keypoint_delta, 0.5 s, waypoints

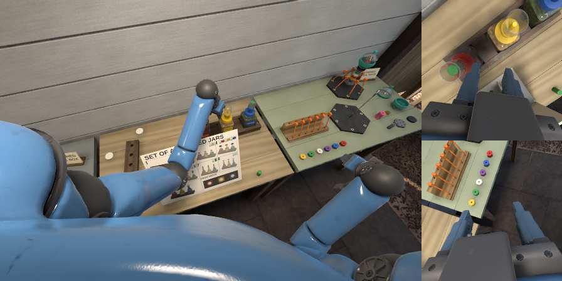R 515 571 235, 46 74 48, 71 1 -70, 68. L 22 637 522, 16 94 31, 88 0 -47, 38. Base. Camera 887, 0 86 51, 100 0 0

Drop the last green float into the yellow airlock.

R500500500 L671575440469512430493513461 B500500500
